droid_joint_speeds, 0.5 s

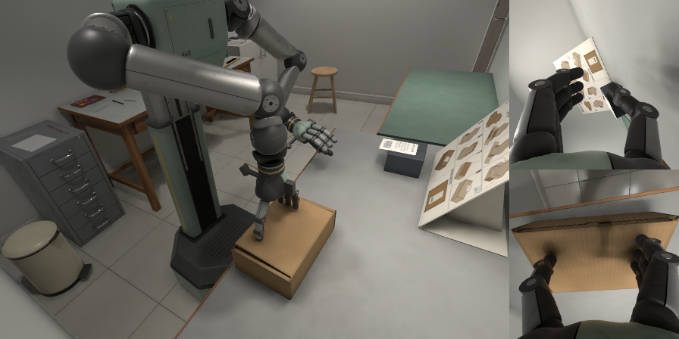R joints 95 34 -115 88 -68 5 51, 569 -221 882, 0 1 -100, -6 100 1, 119, tips 0 -70 145, 23 68 147, 0 67 146, -23 67 146. L joints 31 47 -99 113 68 -32 7, 530 153 879, 96 -16 -24, -13 48 -87, 37, tips 0 30 145, 23 -24 147, 0 -24 146, -23 -24 147. Torso joints 769. Base. Camera 874 -616 1388, -55 61 -58, 78 62 -9

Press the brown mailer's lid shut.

[-0.03, -0.01, -0.01, -0.02, 0.03, -0.02, -0.01, 0.06, 0.000, 0.000, 0.000, 0.000, 0.000, 0.000, 0.000, 0.000, 0.000, 0.000, 0.000, 0.000, 0.06, 0.26, 0.13, -0.13, -0.10, -0.04, 0.83, 0.78, 0.000, -0.004, -0.001, 0.000, -0.007, 0.002, 0.000, -0.008, 0.001, 0.000, -0.007, 0.002, 0.002, 0.000, 0.000, 0.000]
